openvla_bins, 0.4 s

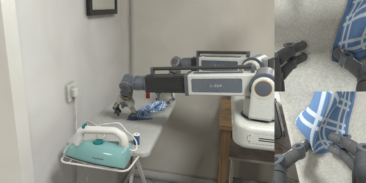R 147 65 1725, -35 93 3, -88 -35 31, 27, tips 0 -23 146, 12 22 147, -12 22 147. L -67 118 1567, -9 64 76, 93 33 -17, 45, tips 0 31 146, 12 -30 146, -12 -30 146. Camera 1451, 0 -96 -28

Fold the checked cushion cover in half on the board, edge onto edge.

135 105 139 120 102 132 76 128 125 128 128 131 128 128 131 128 128 128 128 128 128 128 96 128 128 128 128 128 128 128 128 128
